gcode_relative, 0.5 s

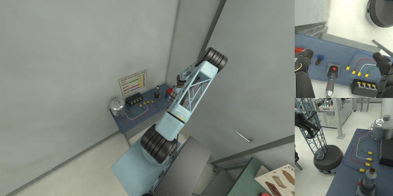R 293 -669 321, 0 0 -100, 0 100 0, 146, tips 0 -86 176, 30 124 158, 0 83 179, -30 124 158. Camera -7 146 1217, 45 -48 -75, -72 -69 0

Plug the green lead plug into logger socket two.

G91 G1 X91.5 Y56.2 Z-57.8 A-0.2 B-1.2 C1.5 S112.0
M100 (thumb) 0.0 10.9 0.0
M100 (middle) 0.0 -17.6 -0.2
